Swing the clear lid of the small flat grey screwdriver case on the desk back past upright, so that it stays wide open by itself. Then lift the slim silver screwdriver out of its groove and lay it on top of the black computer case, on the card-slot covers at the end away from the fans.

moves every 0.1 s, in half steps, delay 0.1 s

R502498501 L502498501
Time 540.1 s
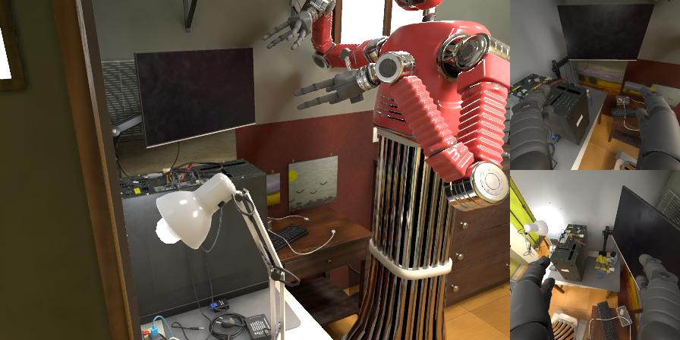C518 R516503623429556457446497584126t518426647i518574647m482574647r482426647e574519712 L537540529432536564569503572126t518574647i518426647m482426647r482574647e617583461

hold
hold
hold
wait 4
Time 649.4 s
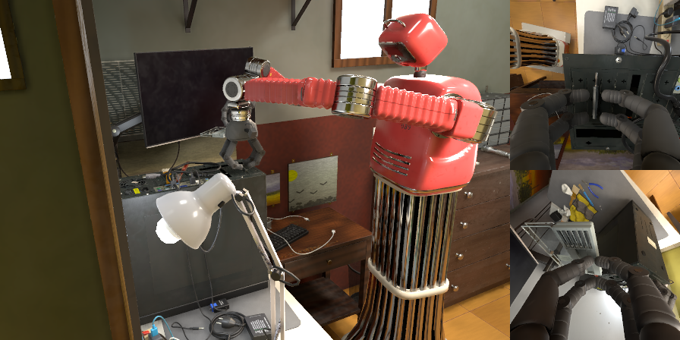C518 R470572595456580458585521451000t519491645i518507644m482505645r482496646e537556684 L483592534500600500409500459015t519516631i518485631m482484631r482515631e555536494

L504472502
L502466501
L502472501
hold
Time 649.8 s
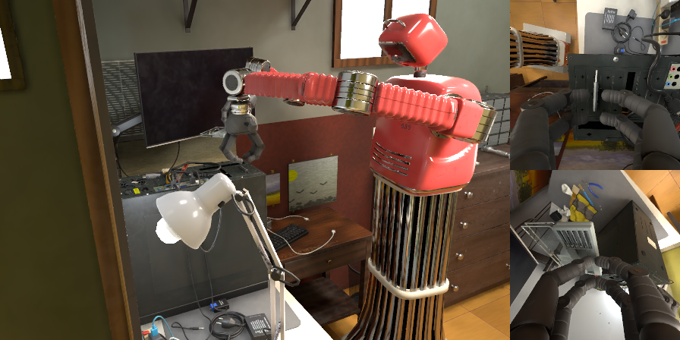C518 R470572595456580458585521451000t519491645i518507644m482505645r482496646e537556684 L483587534500600500409500459015t519516631i518485631m482484631r482515631e555533495

hold
L509478495
L518460491t500503500i500496500m500497500r500503500
L539452479498502504500t500507500i500493500m500493500r500507500
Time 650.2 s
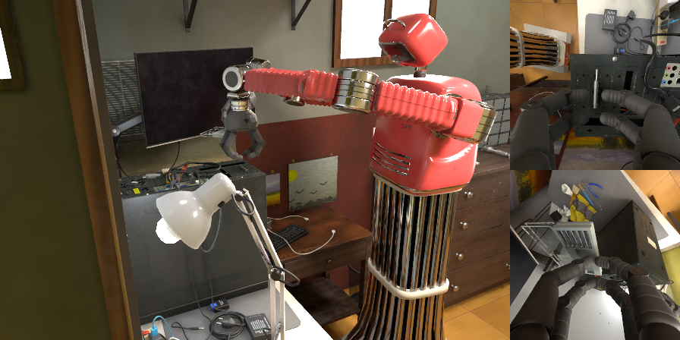C518 R470572595456580458585521451000t519491645i518507644m482505645r482496646e537556684 L484584534500600500409500459015t519516631i518485631m482484631r482515631e556532495

L560454469498504508500t500510502i500490500m500490500r500510500
L576462459497506510500t500511502i500489500m500489500r500512500
L585470455496506512500t500511502i500488501m500488501r500512501
L590476453496506513500t500511504i500488505m500488505r500512505
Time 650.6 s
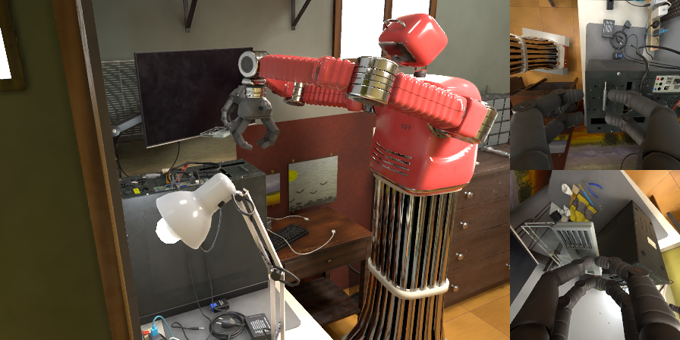C518 R470572595456580458585521451000t519491645i518507644m482505645r482496646e537556684 L495575527495600498408495461034t519525632i518476631m482476631r482524631e564525480

L595478453494508513500t500509505i500490507m500490507r500510507
L595478453495508511500
L592478454496506512500
L593478452496506512500t500501501
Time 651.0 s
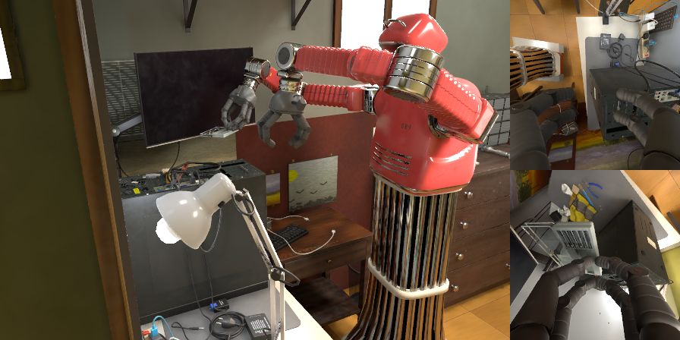C518 R471572595456580458585521451000t519491645i518507644m482505645r482496646e537556683 L514570517484599495407483466059t519537637i518463637m482463637r482537637e579520460

L591480451495508511500e583496436
L585480455495508511500t499500500e580498446
L578482460496506509500
L566484466496504509500
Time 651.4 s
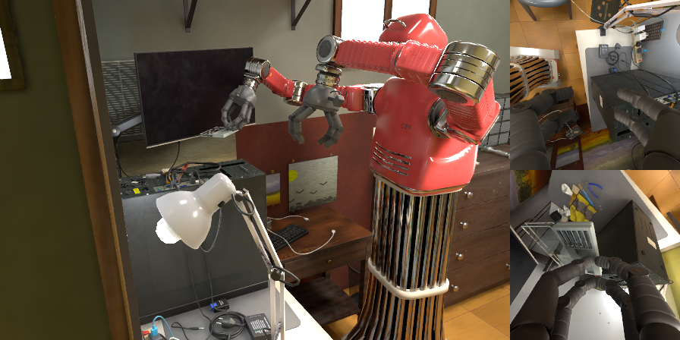C518 R471572595456580458585521451000t519491645i518507644m482505645r482496646e537556683 L533566506474596493408473472060t519538638i518462638m482462638r482538638e597520445

L554486471496504507500
L542488478497504505500t501500500
L532492485
L521494490497502501500
